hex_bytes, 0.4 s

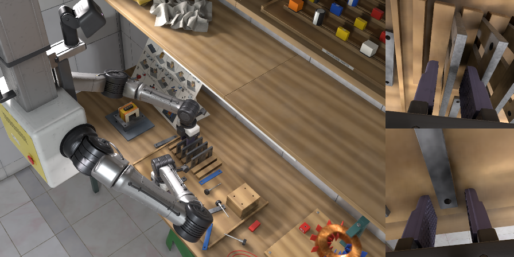R -67 1523 1017, 0 100 0, 63 0 -78, 36. L 27 1462 1248, 0 100 0, 63 0 -77, 28. Base. Camera 1544, 3 74 67, 100 -3 0

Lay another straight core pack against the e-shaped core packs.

8008008008008008009CE7F87FC802800800800FEE800800800
